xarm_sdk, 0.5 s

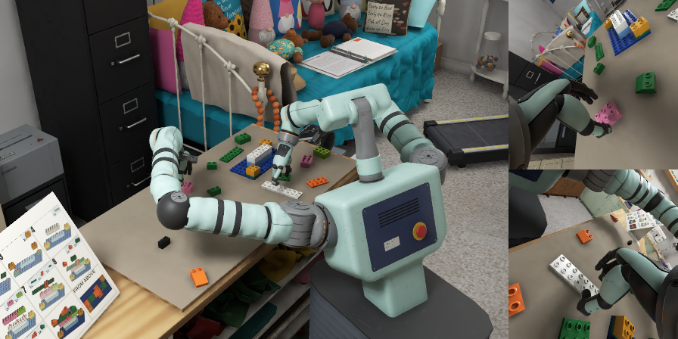R 427 76 44, 0 0 -100, -43 90 -1, 28, tips 13 12 91, 13 67 91, 5 37 62. L 589 322 60, 0 0 -100, -73 68 0, 50, tips 13 -8 105, 20 -71 106, 6 -71 105. Base. Camera -897 1015 1092, 72 -46 -53, -54 -84 -1
right.set_servo_cartesian([427.2, 76.3, 44.4, -179.7, 0.0, -154.5])
right.set_gripper_position(293)
right.move_thumb(13.0, 11.5, 90.5)
right.move_index(13.2, 67.0, 91.2)
right.move_middle(5.1, 36.8, 62.5)
left.set_servo_cartesian([588.8, 321.9, 60.1, -179.9, 0.0, -132.7])
left.set_gripper_position(529)
left.move_thumb(12.7, -7.8, 104.5)
left.move_index(20.4, -70.7, 105.7)
left.move_middle(5.8, -70.5, 105.1)
base.move(0.0, 0.0, 0.0)

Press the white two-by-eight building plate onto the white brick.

right.set_servo_cartesian([426.7, 76.6, 11.8, -179.6, 0.1, -154.4])
right.set_gripper_position(290)
right.move_thumb(13.0, 11.3, 90.8)
right.move_index(13.1, 66.7, 91.2)
right.move_middle(5.4, 36.8, 62.7)
left.set_servo_cartesian([589.2, 321.9, 59.5, -179.9, 0.0, -132.7])
left.move_thumb(12.6, -7.4, 104.5)
left.move_index(20.7, -70.3, 105.8)
left.move_middle(5.8, -70.6, 105.1)
base.move(0.1, 0.0, 0.0)
